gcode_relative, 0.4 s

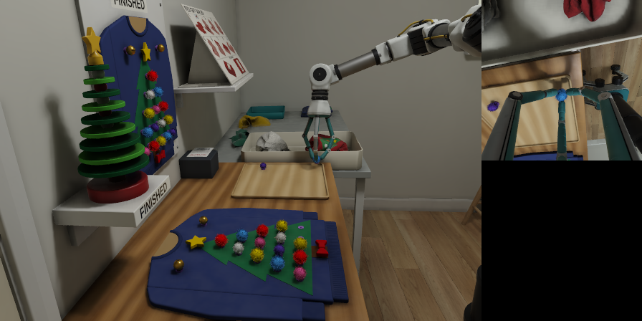R 412 -514 868, 4 25 -97, -77 63 13, 21, tips 0 -17 199, 15 9 199, -14 8 199. Base. Camera 466 717 1281, 17 -93 -32, -98 -16 -6

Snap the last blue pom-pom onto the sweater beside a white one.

G91 G1 X9.6 Y85.8 Z18.8 A-0.1 B0.0 C-3.2 S5.3
